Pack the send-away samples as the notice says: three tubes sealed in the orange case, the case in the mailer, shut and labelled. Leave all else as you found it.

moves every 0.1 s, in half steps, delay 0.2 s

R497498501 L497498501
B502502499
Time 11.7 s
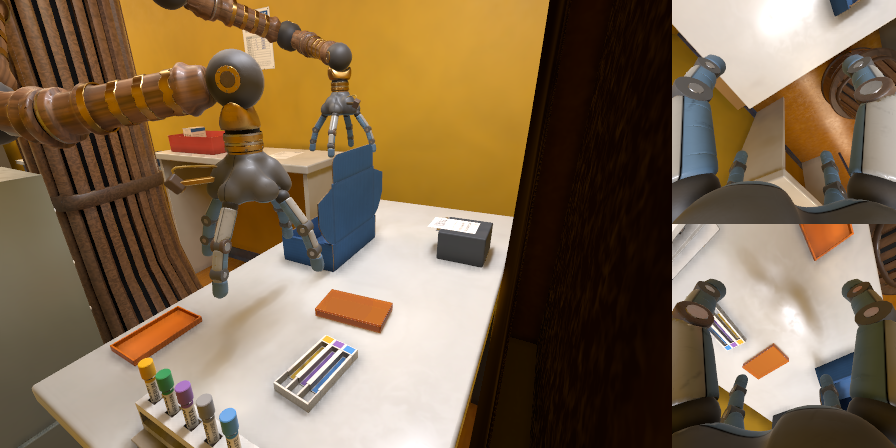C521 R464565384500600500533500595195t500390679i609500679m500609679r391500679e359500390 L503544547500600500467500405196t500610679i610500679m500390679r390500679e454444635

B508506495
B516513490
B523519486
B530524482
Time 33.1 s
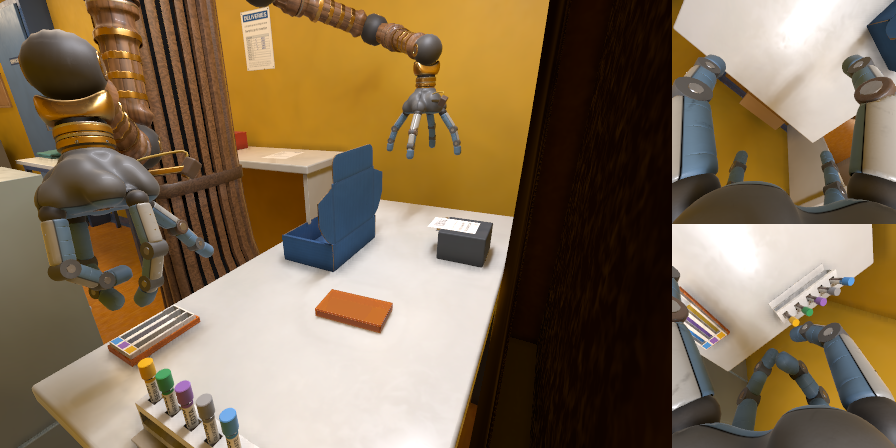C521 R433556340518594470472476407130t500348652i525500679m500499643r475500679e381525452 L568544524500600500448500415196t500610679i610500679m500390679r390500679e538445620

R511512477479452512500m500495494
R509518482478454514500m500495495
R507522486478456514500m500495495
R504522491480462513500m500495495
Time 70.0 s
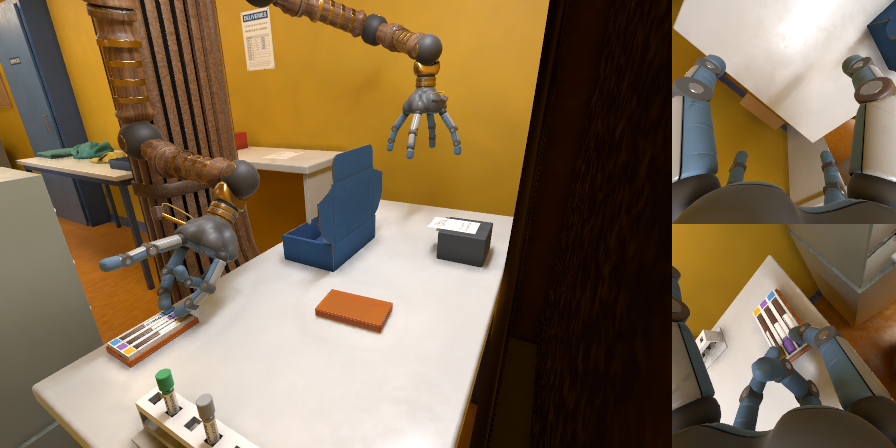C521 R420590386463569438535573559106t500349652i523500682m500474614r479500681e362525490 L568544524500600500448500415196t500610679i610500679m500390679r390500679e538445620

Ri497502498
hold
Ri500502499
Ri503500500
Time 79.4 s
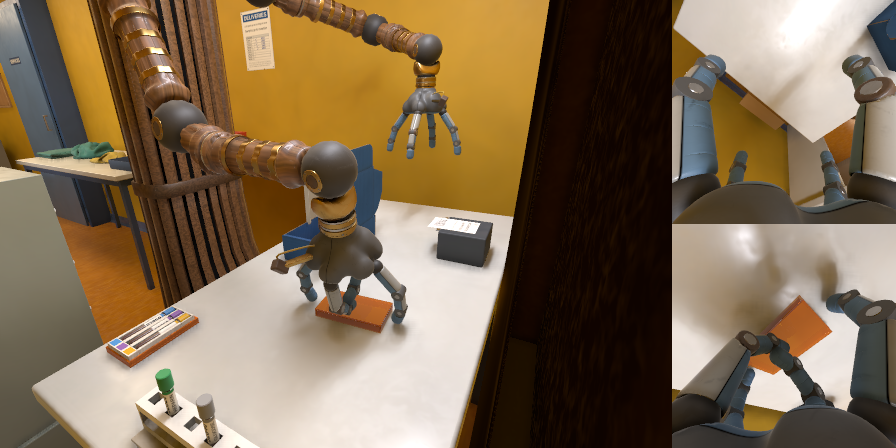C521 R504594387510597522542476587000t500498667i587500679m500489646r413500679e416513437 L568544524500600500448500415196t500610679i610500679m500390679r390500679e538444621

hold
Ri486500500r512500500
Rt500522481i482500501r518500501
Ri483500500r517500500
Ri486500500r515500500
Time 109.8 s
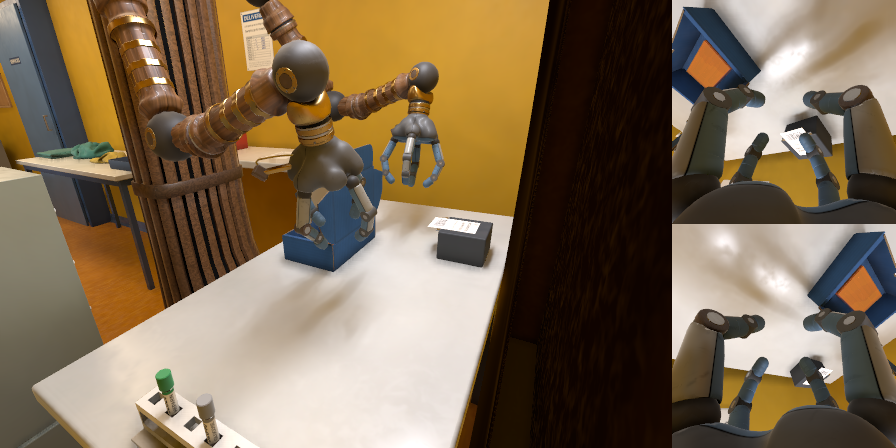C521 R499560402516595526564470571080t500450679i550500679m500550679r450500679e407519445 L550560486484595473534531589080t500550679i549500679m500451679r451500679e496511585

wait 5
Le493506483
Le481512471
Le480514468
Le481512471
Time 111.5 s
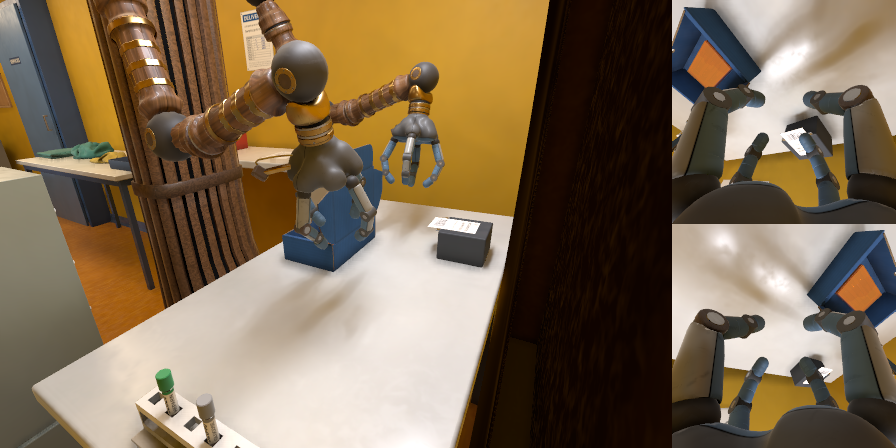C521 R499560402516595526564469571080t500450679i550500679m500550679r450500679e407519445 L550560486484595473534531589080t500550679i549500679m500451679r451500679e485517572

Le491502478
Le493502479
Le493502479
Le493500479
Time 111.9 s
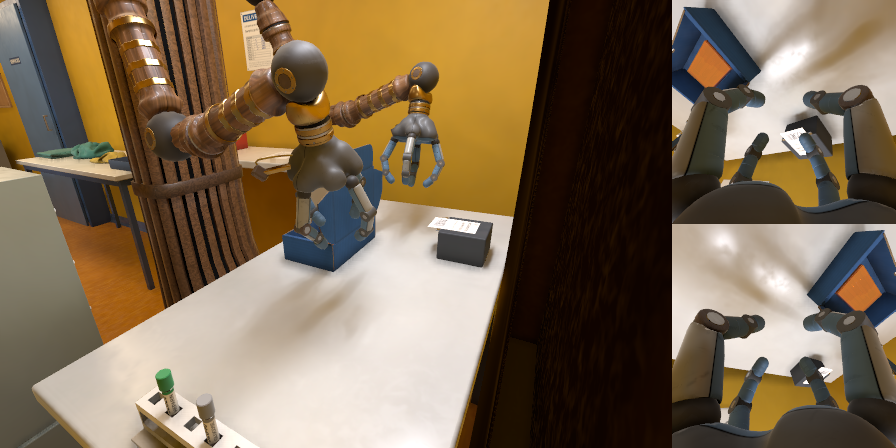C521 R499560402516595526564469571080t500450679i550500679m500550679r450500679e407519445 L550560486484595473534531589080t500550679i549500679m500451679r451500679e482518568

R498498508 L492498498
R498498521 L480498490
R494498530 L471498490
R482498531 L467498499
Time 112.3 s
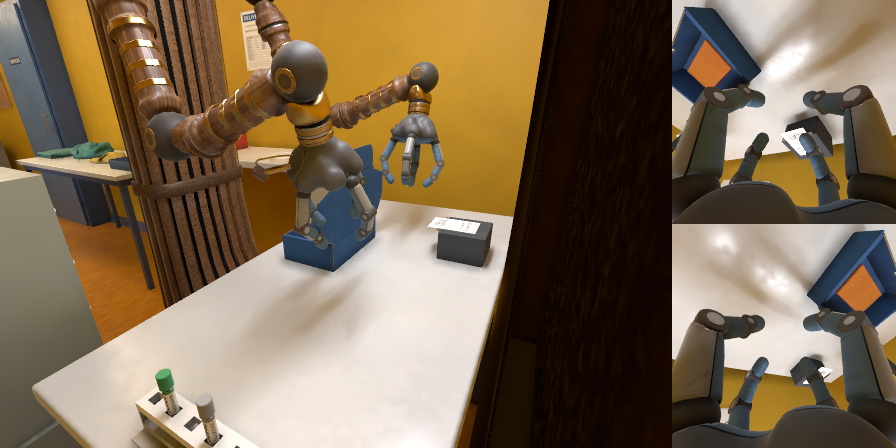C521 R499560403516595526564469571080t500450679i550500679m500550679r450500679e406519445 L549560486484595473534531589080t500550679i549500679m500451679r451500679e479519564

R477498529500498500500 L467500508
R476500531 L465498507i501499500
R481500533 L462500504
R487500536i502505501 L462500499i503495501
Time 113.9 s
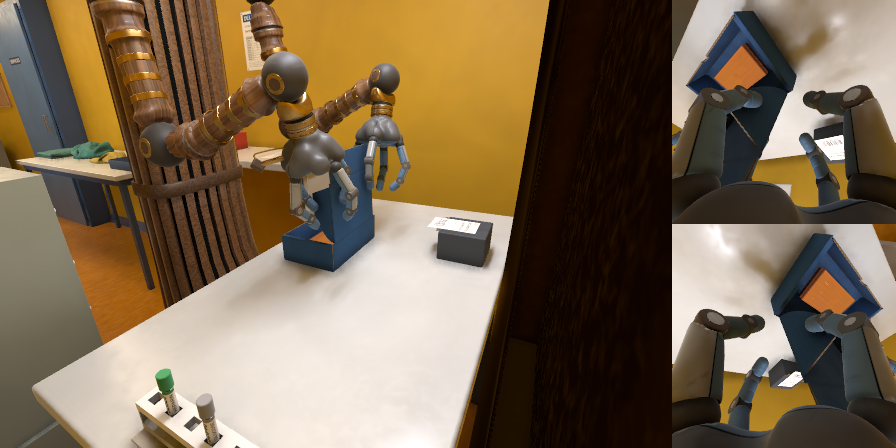C521 R493560428524595522561468573080t500450679i551503679m500550679r450500679e391526463 L524560479489595471536531588080t500550679i551497679m500451679r451500679e458525567

R484504510487502480500i499500500 L484504510488500483500i498500499
R484504510487500480500i499500499 L486502511488500483500
R484506510487500480500 L485502513489498481500i499500500
R481506511487500480500i499500499 L483504512489498481500
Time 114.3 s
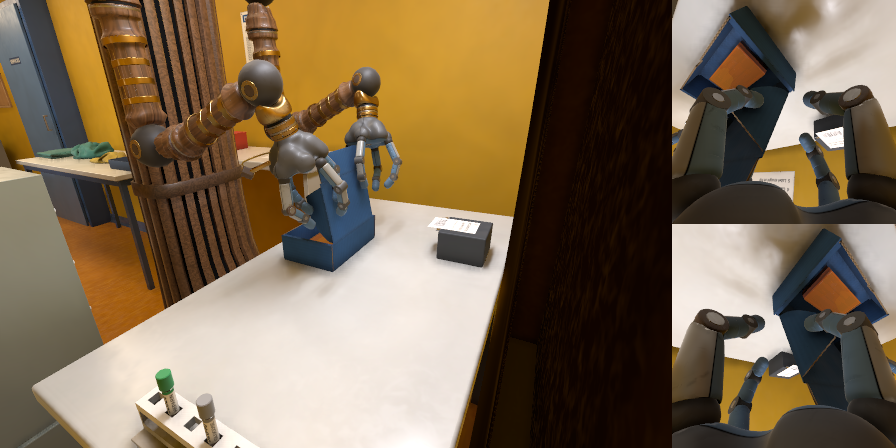C521 R490560430537592514556466575080t500450679i551502679m500550679r450500679e380527473 L521560480501593463540534585080t500550679i550498679m500451679r451500679e444527570

R484504510490500484500 L484506510491500482500
L484506510490500484500
R496504503496502494500i499501500 L482508509488498483500i500499500
R493506505493502488500 L485508508489498481500
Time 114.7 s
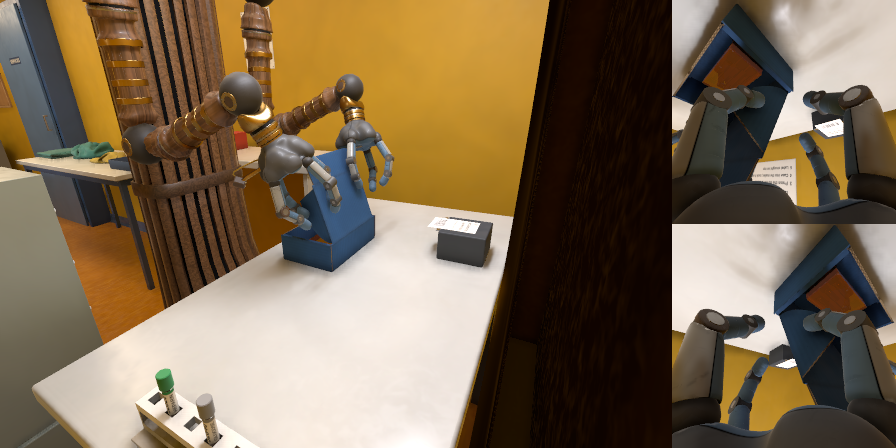C521 R487561432548587508552465578080t500450679i550500678m500550679r450500679e369527482 L518561482514589456545534583080t500550679i549499679m500451679r451500679e429527574

R484506510488500483500 L484508510489500481500i501499500e437488529
R481506511487500480500 L481510511487500480500e444486537
R483508512487500480500i499502501 L482510509487500480500m501499500e447484539
R486510511489502481500 L484512510489500481500e452484539
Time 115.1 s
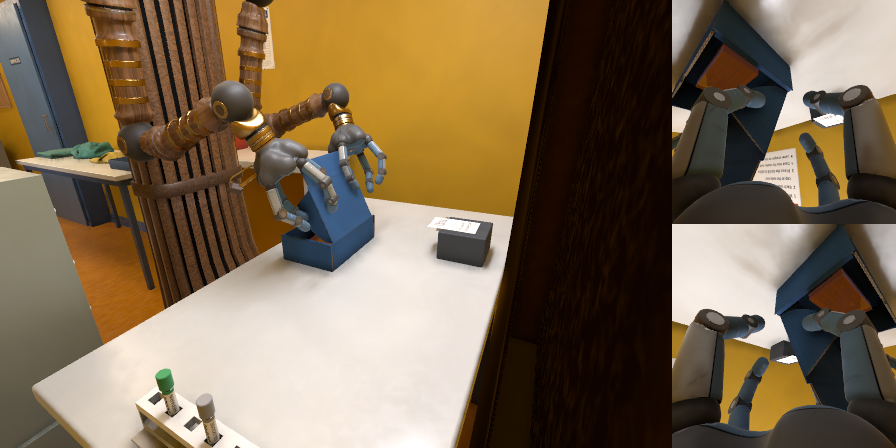C521 R485562433555583503549465580080t500450679i549499678m500550679r450500679e363525488 L516562484525582449549535580080t500550679i549500679m500451679r451500679e415525579

R488510510488500483500i500503501 L488510507491500482500e464486540
R489508508487496487500 L491508505495506482500e481490539
R493504505486492488500i501503500 L494506504500510482500
R494502504484490492500i502502500 L495504502502510483500
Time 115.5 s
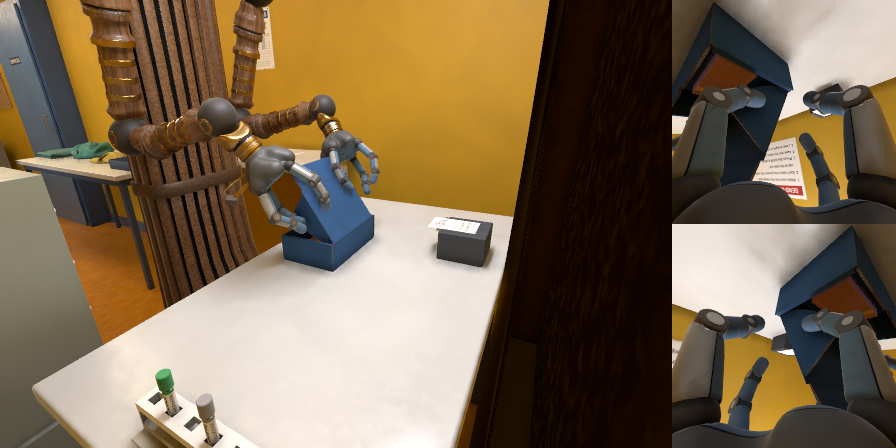C521 R483564434566575496544466583080t500450679i548500679m500550679r450500679e352522497 L513564485535574443554534577080t500550679i549500679m500450679r451500679e406521588

R496502503483490494500 L496502503502510483500
R496502503485488495500 L496502503504512482500i500498500
R496500503484488497500 L495502502506512483500
R496500503485488499500 L496502503507512486500m501501499
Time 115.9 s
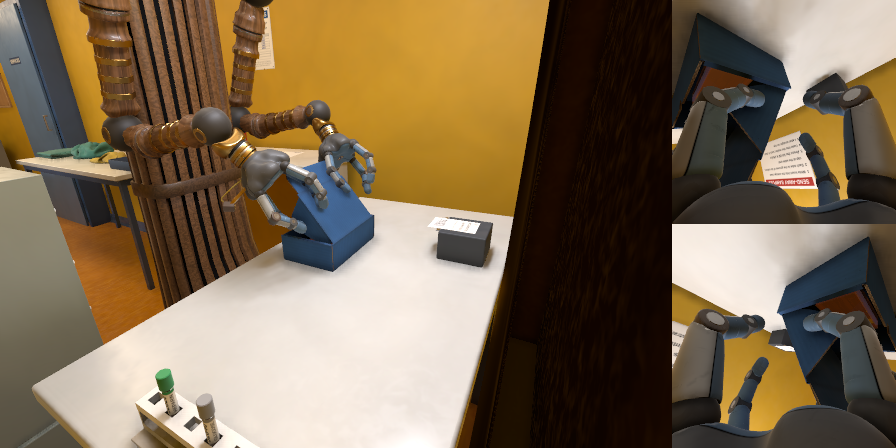C521 R482564435571570493535474590080t500450679i550501679m500550679r450500679e347520500 L512564486539570441564526573081t500550679i550500679m500449679r451500679e403520592

R498500504484488501500e496500500 L497502501508514488500
R498502504485486504500i499499500 L497502501510514489500i499501500
R498502504486486506500 L497502501511512487500m502501500
R499502502486486506500 L496502500512512488500
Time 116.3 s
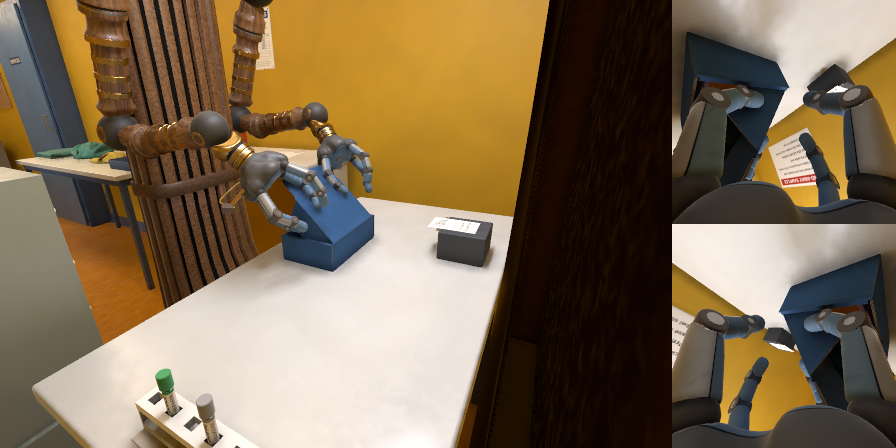C521 R481565435572569491526485595080t500450679i551502679m500550679r450500679e344520499 L512565486541569440573515567081t500550679i550498679m499450678r451500679e404520595

R496508503489490508500 L495510502513512495500i500501500m502502500
R491520505498494513500 L493522505513506506500
R489528508505498516500m501499500 L489528508509502513500
R492528507508500515500 L490526506509500513500
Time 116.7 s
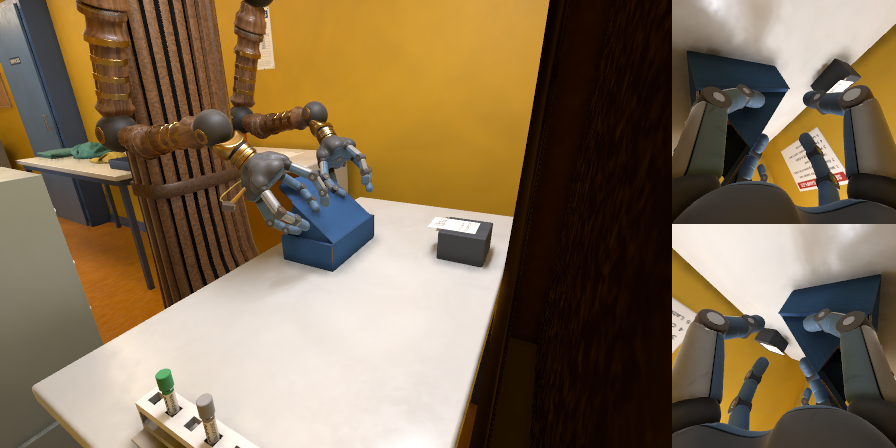C521 R481566436569571491517495598080t500450679i550501679m499550679r450500679e344520497 L511566486540572443580504560081t500550679i550500679m499450678r451500679e406521596

R494520504508500511500m502500500 L496518504506500510500m503501501
Lm503501501
R497502501 L497502501502500501500
Lm503500500
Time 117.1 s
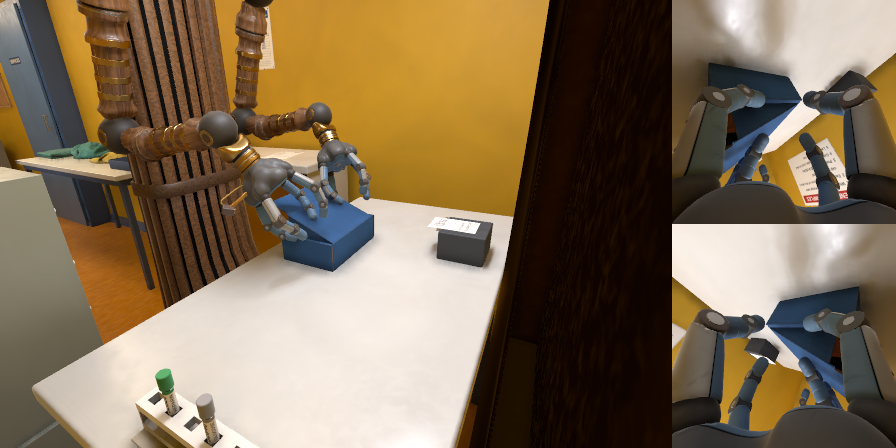C521 R479572437562578496517492598079t500450679i550501679m499549679r450500679e347522495 L509572487533578447579508560080t500550679i550500679m499451679r451500679e409522594

Rm503500500
hold
hold
R508482497t500495500i505499500m503506500r495500500 L506484496m503499500
R516466490t500490500i511499500m503513500r490500500 L516470490
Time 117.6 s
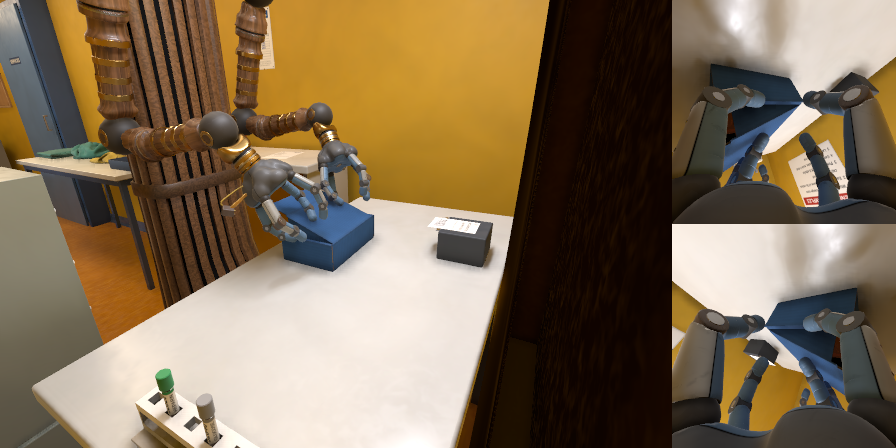C521 R479572437562579496517491598080t500450679i550501679m499550679r450500679e348522495 L509572487532579448579508560079t500550679i550500679m500451679r451500679e409522593

R523460485t500485500i515500500m500516500r485500500 L525462486
R529458483t500483500i517500500m498517500r483500500 L529462483502502501500
R521450488t500485500i516500500m498514500r484500500 L527470482504508504500m499500500
R512436490 L526482479509514509500m498500500
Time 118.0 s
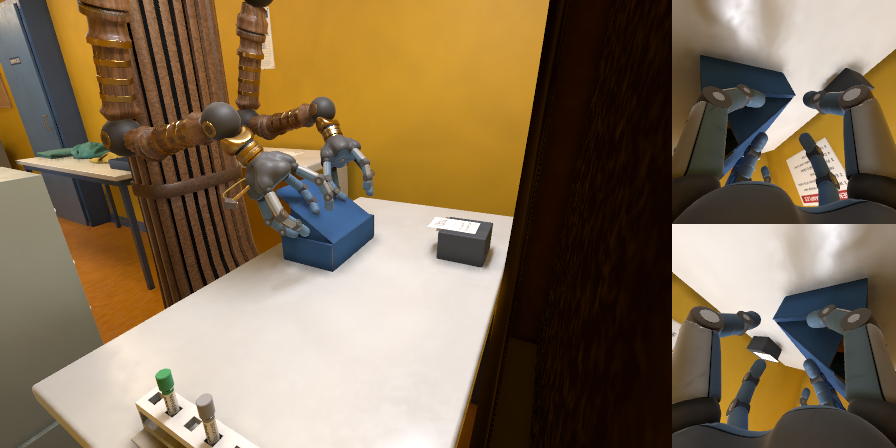C521 R482566435562579496517492598100t500440679i559500679m502560679r441500679e351523492 L513567485532579448579508560080t500550679i550500679m502451679r451500679e413523591

R505422489502502501500 L535496470515520514500
R505412485505504503500 L543508459518526518500
R509412478513508506500 L544514446520530519500m499500500
R513416469519516507500m500501500 L544520437519532520500
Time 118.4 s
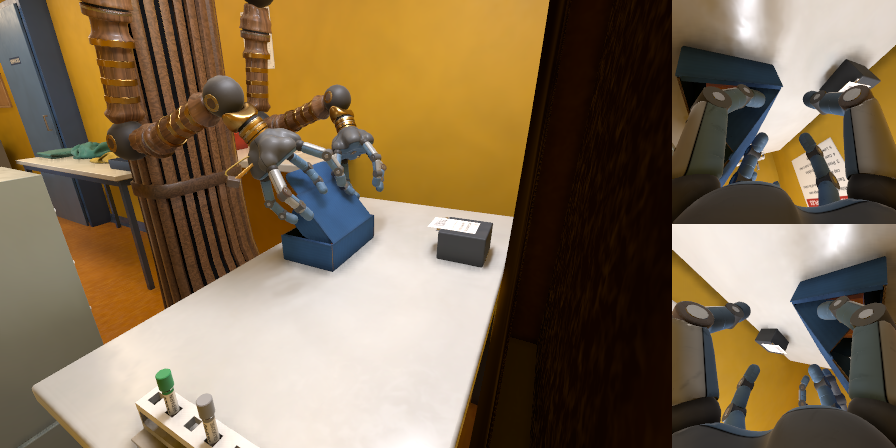C521 R486553432561579496518491598128t500426679i574500679m500574679r426500679e357525488 L519563480522584451584509553080t500550679i550500679m501450679r451500679e428527582

R516420463522522509500 L540524433517532520500
R518428460527524513500 L526528428516532521500
R521436457531528515500 L514530427516534521500
R527448462534532517500 L500536431514536520500
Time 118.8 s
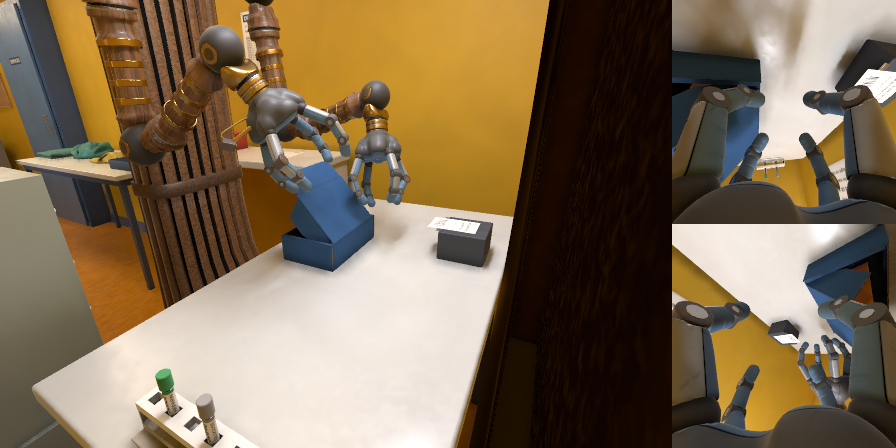C521 R489535426557582499529481594129t500425679i575500679m500574679r425500679e373527477 L528569467498592461593516533080t500550679i550500679m500450679r451500679e455526564

R533462474535534519500 L488542443512536521500
R527480491525530517500 L484536465509528518500
R513492509514522512500 L487522487504516511500
R505498521507516508500 L491512500502508505500
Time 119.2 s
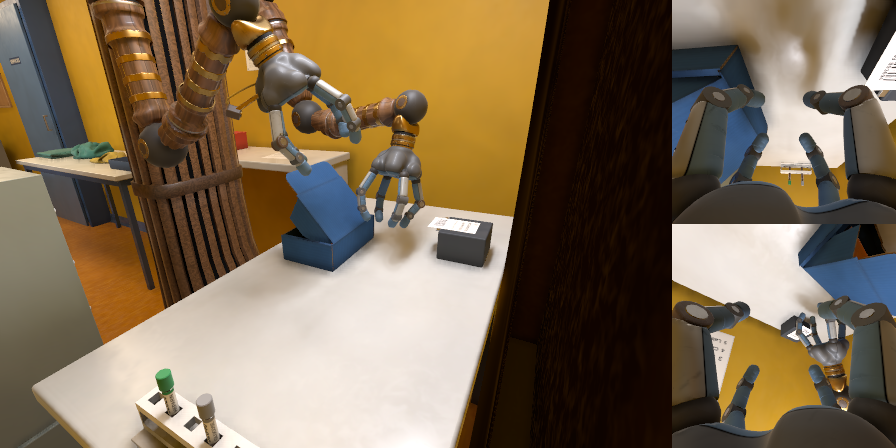C521 R494524418547588508554465576129t500425679i575500679m500574679r425500679e394525460 L529577452473593476595530510080t500550679i550500679m500450679r451500679e477516546

R505500522504514506500 L494508504501504503500
R508502520504512506500 L495510502501504503500
R511504519505512507500e509494487 L496512500500506504500
R510504516505514507500e502494479 L498512499500506504500
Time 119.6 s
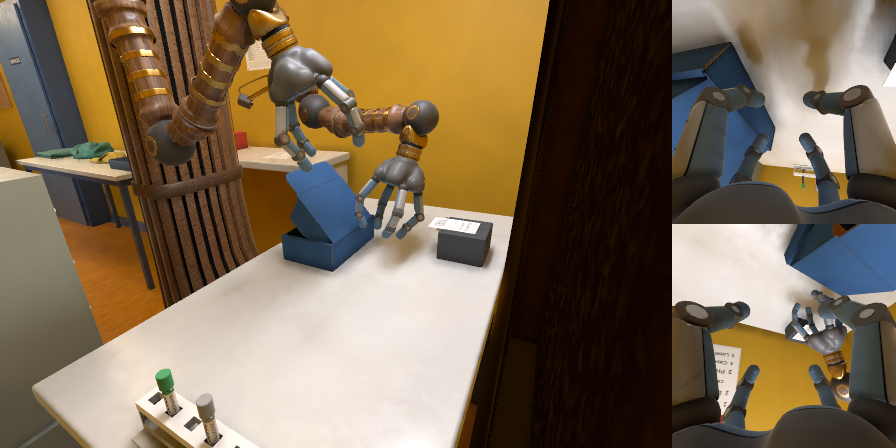C521 R497523420541591508567463565129t500425679i575500679m500574679r425500679e399524458 L526581450465592481593536502080t500550679i550500679m500450679r451500679e481513541

R505506522501514507500e499498488 L497512501501504503500
R502506537499514506500e498502504 L495510502
R503506544497514505500e498502508 L496510504
R503508544497514505500e496500503 L497510505
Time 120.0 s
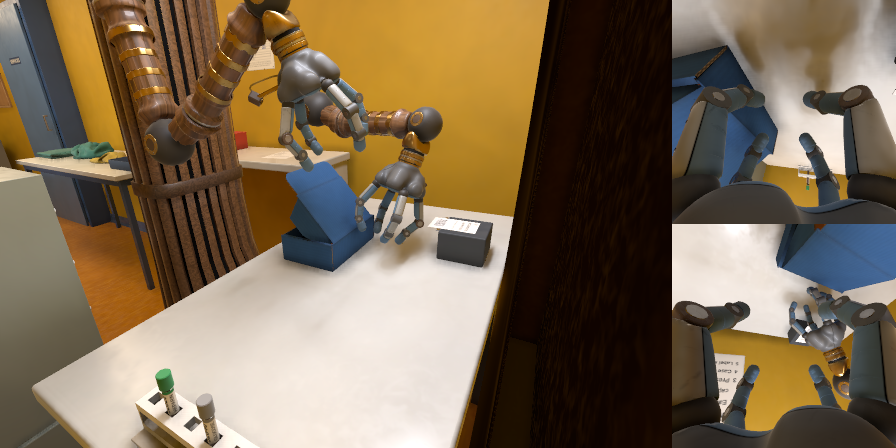C521 R499525424537593507575466556129t500425679i575500679m500574679r425500679e399523456 L526584450461591483592539499080t500550679i550500679m500450679r451500679e483511539

R502508541499514506500e495500491 L498512504
R504508538499514506500e496500485 L497512501
R502510537497514505500e496498485 L496508503
R499508538498512504500e494498486 L494502504
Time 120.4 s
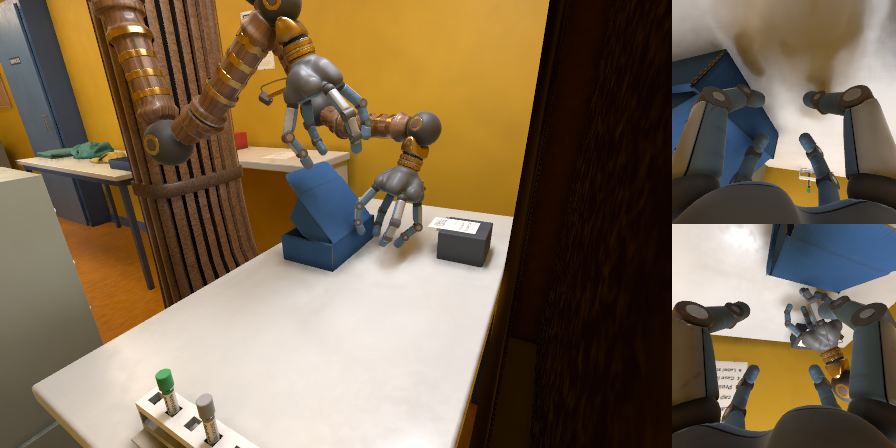C521 R499527433533594501583470548129t500425679i575500679m500574679r425500679e398524457 L525587450461591484592539499080t500550679i550500679m500450679r451500679e483511539

R499506538498512504500e495498478 L494498504
R499506538496512503500e497494461 L493498505
R499506538496512503500e498490450
R499508538498512504500e502486441 L496500504
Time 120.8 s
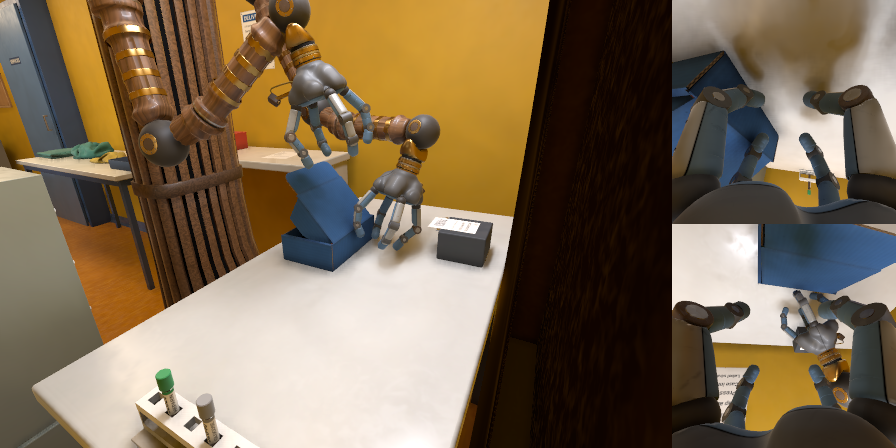C521 R500529441529596496588474539129t500425679i575500679m500574679r425500679e396524454 L525588450461591483592539499080t500550679i550500679m500450679r451500679e483512540

R499512548497514505500e509480436
R498518564496516504500e518474427
R498522559496512504500e517478444
R496520540e508490479 L497498501
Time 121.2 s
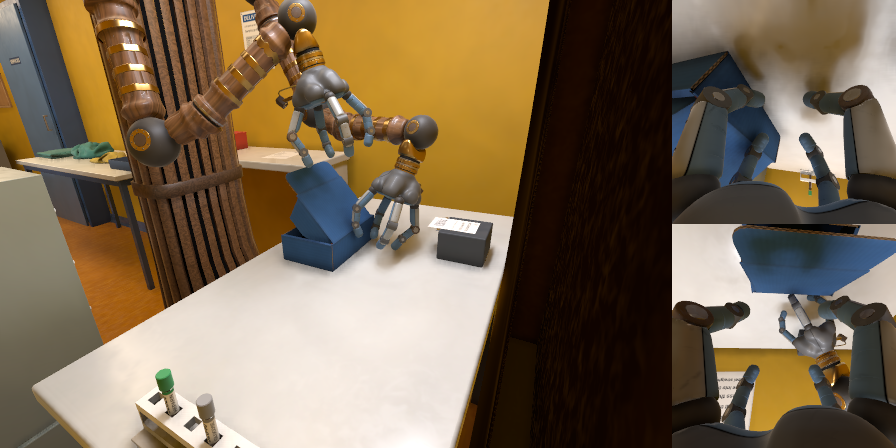C521 R500531450526596490593478530129t500425679i575500679m500574679r425500679e396521443 L524588451461591484592539499080t500550679i550500679m500450679r451500679e482512541

R497512523500500500500e502500501
Re502502501
R496500503
hold
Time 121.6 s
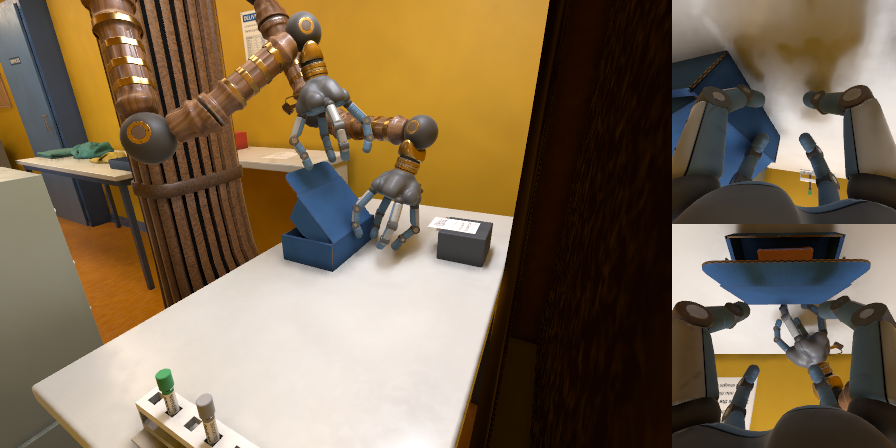C521 R499535458524596486595480525129t500425679i575500679m500574679r425500679e398519437 L524588451461591484592539499080t500550679i550500679m500450679r451500679e482512541

hold
L499498502
hold
hold
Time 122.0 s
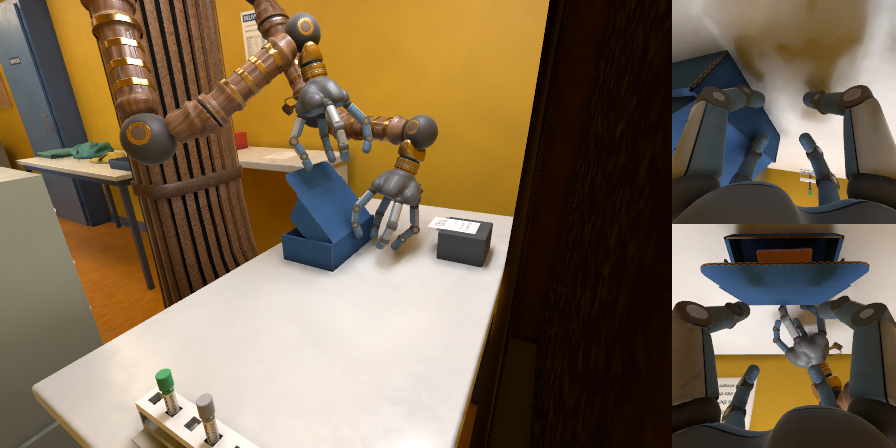C521 R499535459524596486595480525129t500425679i575500679m500574679r425500679e397519437 L524588451461591484592539499080t500550679i550500679m500450679r451500679e482512541

L500498504
hold
hold
R496502503t500499500m500501500r499500500
R486514511501500503500t500494500i506500500m500506500r494500500
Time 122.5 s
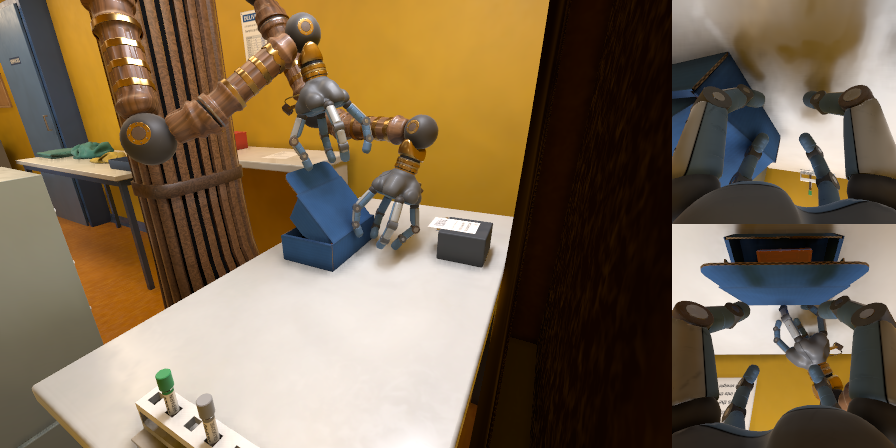C521 R499535459524596486595480525129t500425679i575500679m500574679r425500679e397519437 L524588451461591483592539499080t500550679i550500679m500450679r451500679e482513541

R473528518502500505500t500488500i512500500m500512500r488500500
R466540523504498506500t500484500i516500500m500516500r484500500
R463546524505500509500t500483500i518500500m500518500r482500500
R464552523506500510500t500486500i514500500m500514500r486500500
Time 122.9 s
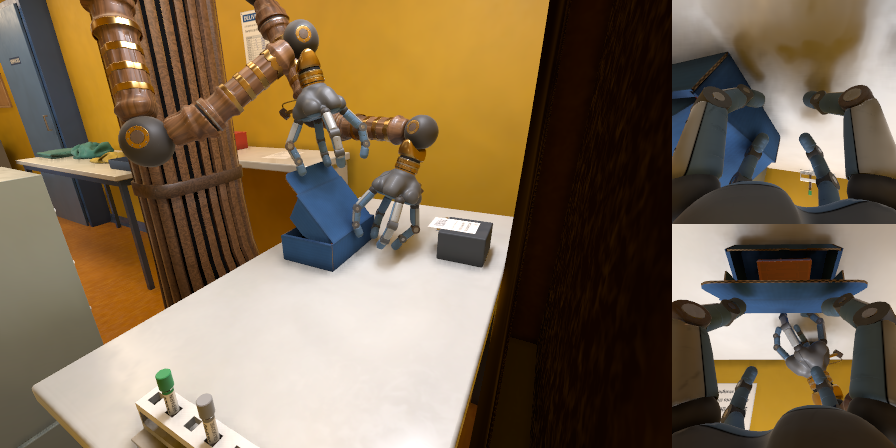C521 R496540461521597487595482525147t500416679i583500680m500583679r417500679e394521440 L524588451461591484592539499080t500550679i550500679m500450679r451500679e482513541

R468556520506500510500t500487499i508500499e473506514
R471558517505500512500t500489498
R473560514507500512500t500492498
R479556512508500511500t500497499i501500500
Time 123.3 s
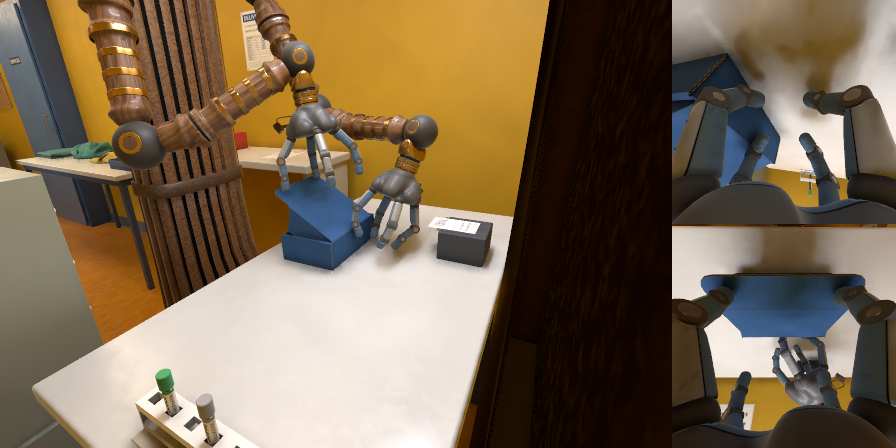C521 R488552466514599492596488525180t500399679i599500679m500599679r401500679e386523446 L524588452461591483592539499080t500550679i550500679m500450679r451500679e482512541

R481554511506500510500
R486552511505500509500t500501500
R489548508505500507500t500504501
R492546507505500507500t500505501
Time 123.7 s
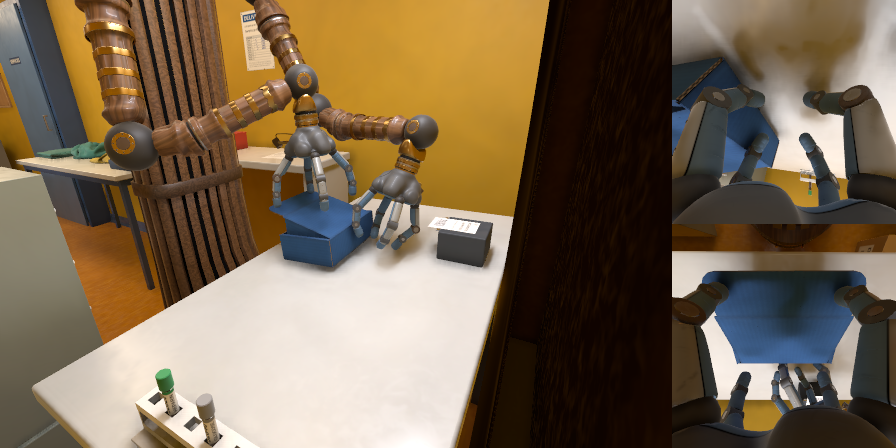C521 R484565468506600496597495524185t500395678i599500679m500599679r401500679e383523445 L524588451461591483592539499080t500550679i550500679m500450679r451500679e482512541

R492546503504500506500
R493540505
R494532504496500496500t500501500i501499499
R494524504491500487500
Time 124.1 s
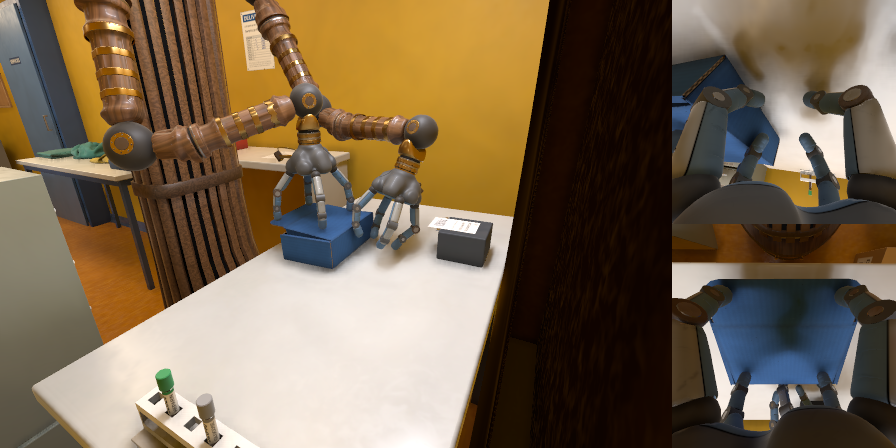C521 R482575469501600500597499524180t500399679i599500679m500599679r401500679e382523445 L524588451461591484592539499080t500550679i550500679m500450679r451500679e482512541

R492516503489500481500
R491514505487500480500
R494516504487500480500e474488467
R494518504488500479500i499500501r500499499e473488469
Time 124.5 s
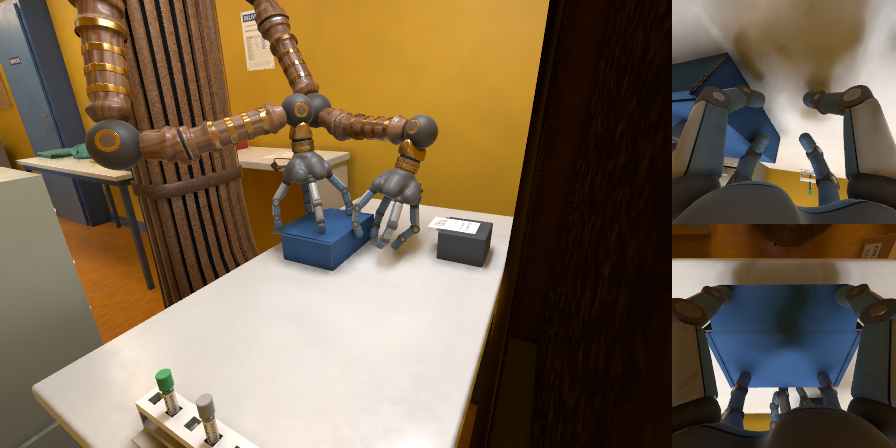C521 R481580470511599494597491524179t500400679i601500678m500599679r401500679e378521438 L524588452461591483592539499080t500550679i550500679m500450679r451500679e482512541

R494518504486500478500
R494516504487498480500
R493514505489498481500t500501501r500499500
R489510508488500483500i497499502
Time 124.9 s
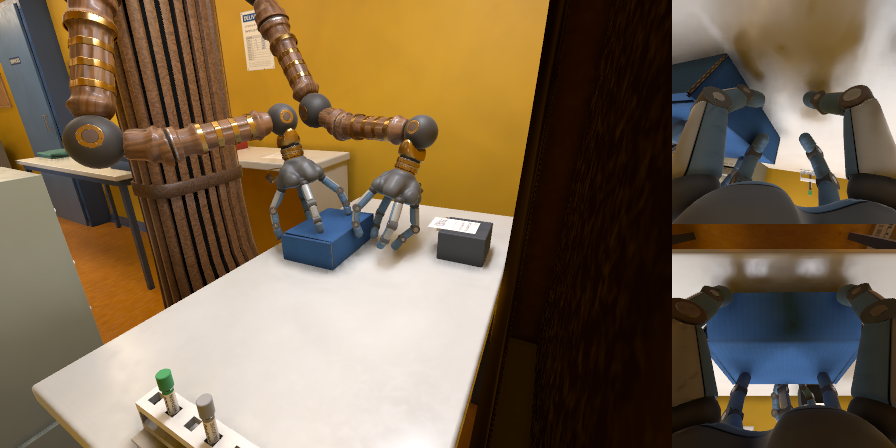C521 R481583470525596485594479525181t500400678i602500678m500600679r400500678e372519431 L524588451461591483592539499080t500550679i550500679m500450679r451500679e482512541

R483508512492500485500m501499500
R475500514494500490500r501500501
R474488516497500496500i499500500e500488478
R483476512505500507500e517490479
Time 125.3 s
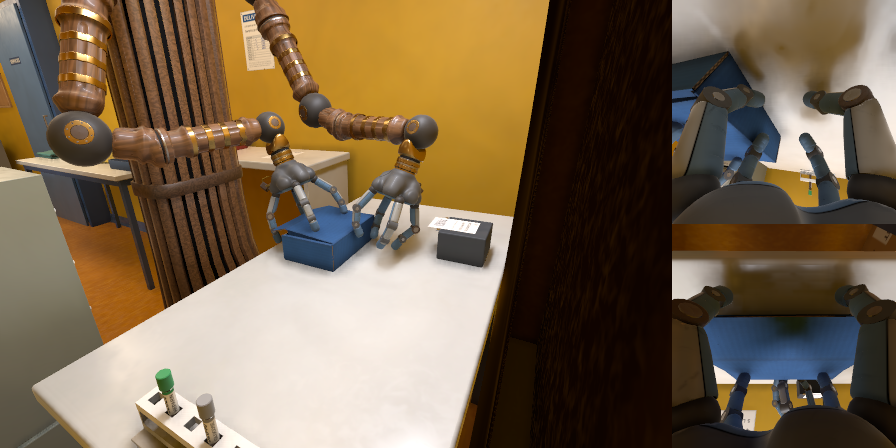C521 R478584472535591479592471527180t500401679i600500680m500601679r399500678e369516426 L524588451461591484592539499080t500550679i550500679m500451679r451500679e482512541

R496470504511500519500e523500498
R505466498513500524500
R507466499514500525500
R504464500515500523500
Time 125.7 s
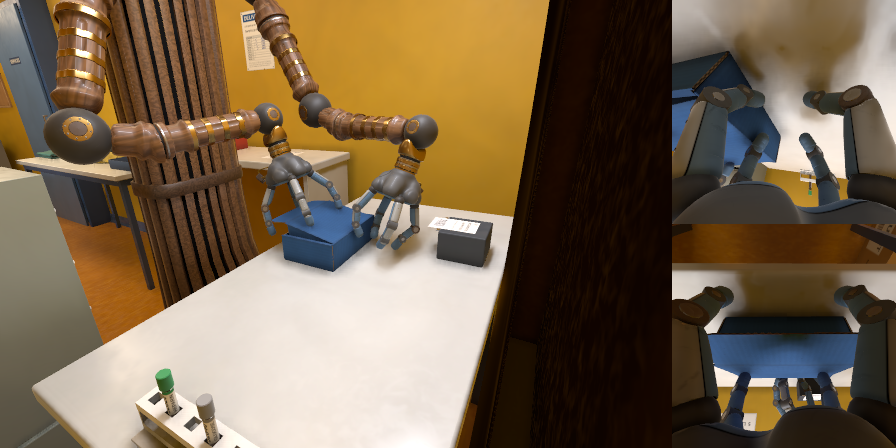C521 R475579473528594483594477526179t500401679i599500679m500600679r400500679e372515423 L524588451461591484592539499080t500550679i550500679m500451679r451500679e482512541

R504464500514500520500
R504472497510500516500
R503482499505500512500
hold
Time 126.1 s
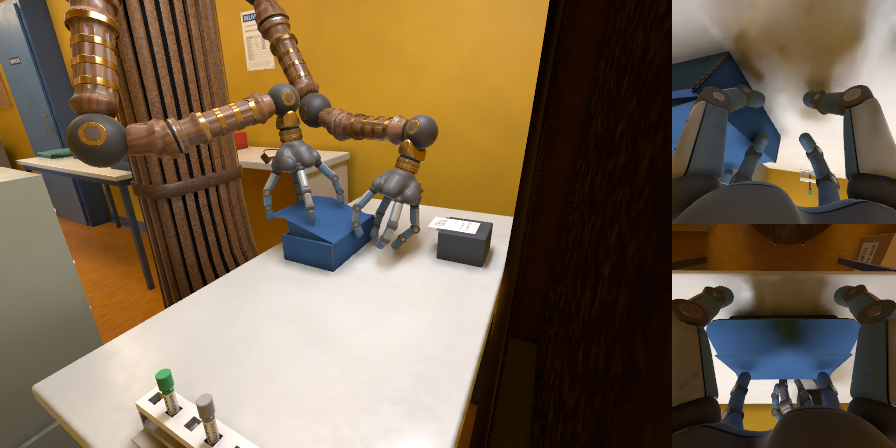C521 R476572473512599494596490524179t500401679i599500679m500600679r400500679e376518429 L524588451461591484592539499080t500550679i550500679m500451679r451500679e482512541

hold
R497498501500500500500
hold
hold
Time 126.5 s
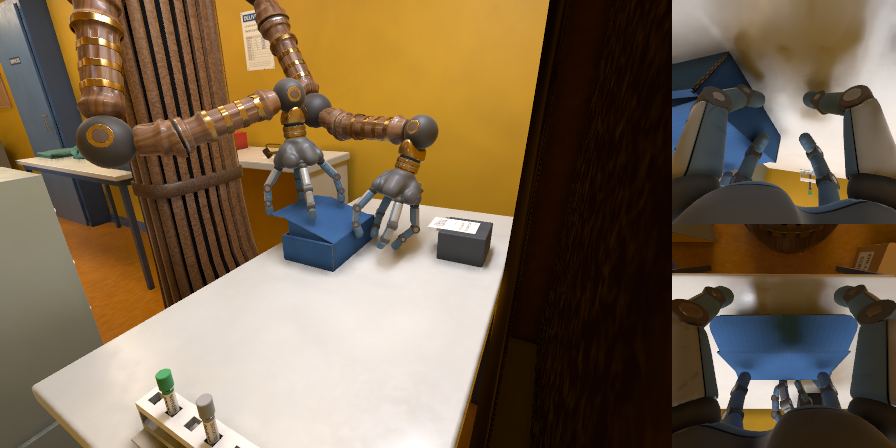C521 R476570473508600496597494524179t500401679i599500679m500600679r400500679e378519432 L524588451461591484592539499080t500550679i550500679m500451679r451500679e482512541

R504510496497500496500
R511518492496500494500
R514514489495500493500 Lm501499500
R519508489495500491500
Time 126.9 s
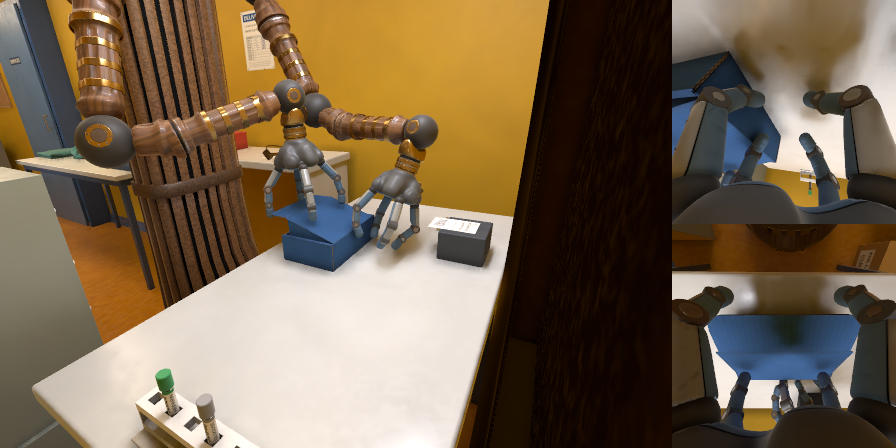C521 R477572472509599495597492524179t500401679i599500679m500600679r400500679e378519432 L524588451461591484592539499080t500550679i550500679m500451679r451500679e482512541

R522506486495500491500e503502504
R526508484495500493500 Lm501498500
R531508482499500497500t500501500i500502500 L496500503
R535506479502500501500i499503500 Lm503492502
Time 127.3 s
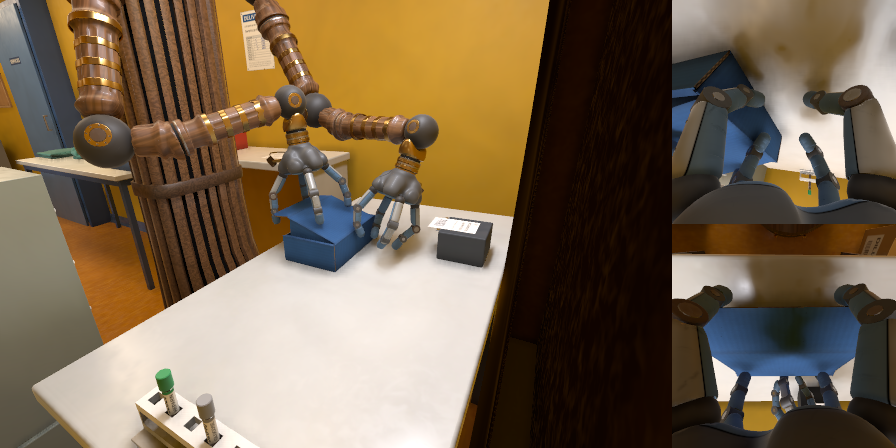C521 R481574469514599492596488525181t500399679i600498679m500600679r400500679e378519431 L524588451461591483592539499076t500550679i550500679m498454678r451500679e482512541

R535502479504500506500t500503500 Lm504490503
R529498483505500509500i498504500 Lm505489503
R522496486t500503500i498504500 Lm505488503
R520494487499500497500t500503501i498504500 Lm505487503
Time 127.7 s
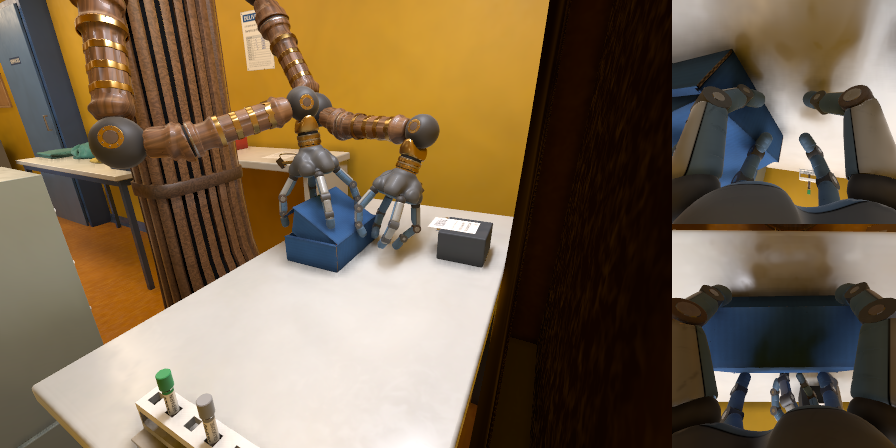C521 R488575465511599493596491525181t500399678i601498679m500600679r400500679e383520435 L525588451461591483592539499074t500550679i550500679m497456677r451500679e482512540

R516490490496500494500e504500504 Lm505487502
R512490493495500491500
R506490496495500488500i499502501 Lm504490501
R498490499493500488500
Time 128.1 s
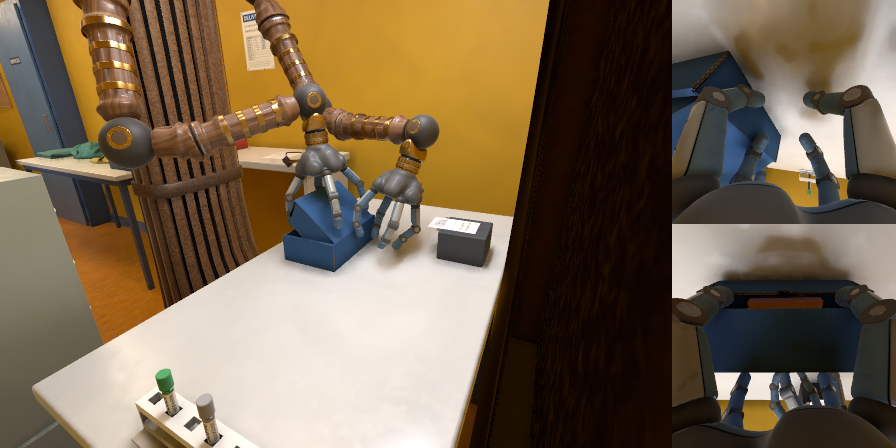C521 R493574463512599493596490525180t500401679i599501678m500600679r400500679e386521437 L524588451461591483592539499081t500550679i550500679m500450679r451500679e482512540

R482486509491500487500 Lm503493501
R468484520490500484500
R458484526490500484500i499500500 Lm502496501
R455480527492500485500t500500501i499499500 Lm501498501
